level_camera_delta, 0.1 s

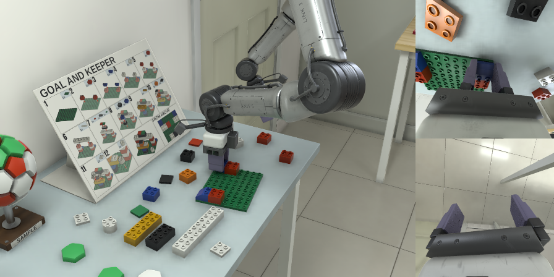R 205 808 1562, 43 85 -28, -20 -22 -96, 94. L 23 714 1107, 0 100 0, 33 0 94, 31. Base. Camera 1492, 0 50 87, 100 1 0

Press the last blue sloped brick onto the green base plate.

R500500500 L500509500500500500470 B500500500
